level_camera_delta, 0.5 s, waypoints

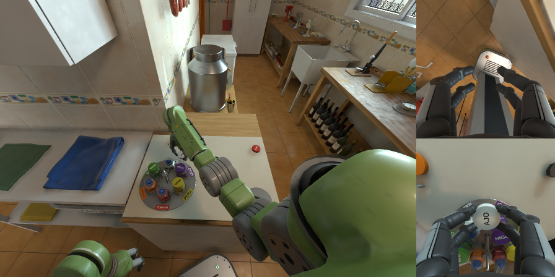R -135 659 497, 1 100 0, 82 -1 -57, 32, tips 19 -22 146, 18 26 146, -18 26 146, -18 -23 146. L -263 675 25, 0 100 0, 67 0 74, 40, tips 18 28 147, 18 -28 146, -18 -28 146, -18 28 147. Base. Camera 773, 0 74 68, 100 0 0

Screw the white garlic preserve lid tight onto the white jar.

R429489470499469500485t499523490i500467486m500468487r500531486 L500500500500500500499i500500500m500500500r500500500 B500500500
